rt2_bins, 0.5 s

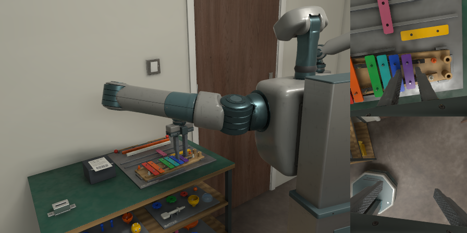R 437 -393 1032, 0 0 -100, 0 -100 0, 128. L 486 309 846, 0 0 -100, 30 -95 0, 34. Base. Camera -678 619 1421, 93 -23 -30, -26 -96 -6

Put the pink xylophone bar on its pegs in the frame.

0 128 128 128 128 128 128 0 158 146 148 128 128 128 188 128 128 128
